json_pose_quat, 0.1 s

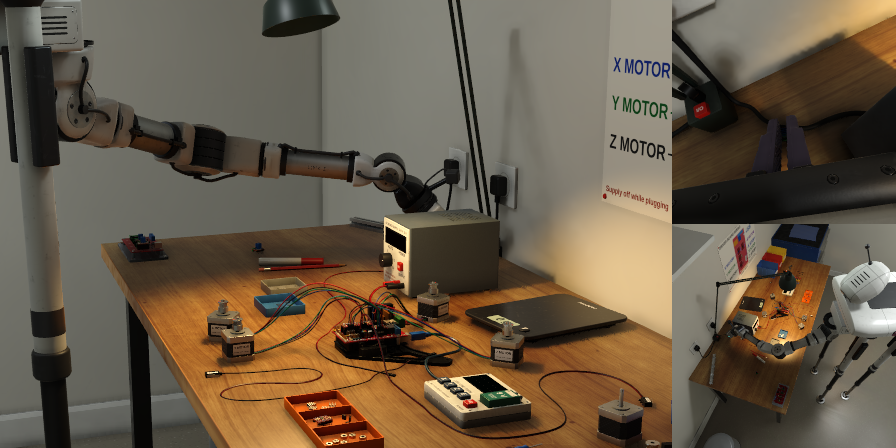R 973 -271 34, 54 -46 -70, -64 -77 1, 8. Base. Camera -682 -1603 548, 68 70 -21, 72 -70 0
{"arm": {"position": [0.973, -0.271, 0.034], "rotation": [0.135, 0.869, -0.311, 0.360], "gripper": 0.008}, "base": [0.000, 0.000, 0.000]}

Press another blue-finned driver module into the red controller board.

{"arm": {"position": [0.962, -0.261, 0.062], "rotation": [0.136, 0.868, -0.315, 0.360], "gripper": 0.000}}
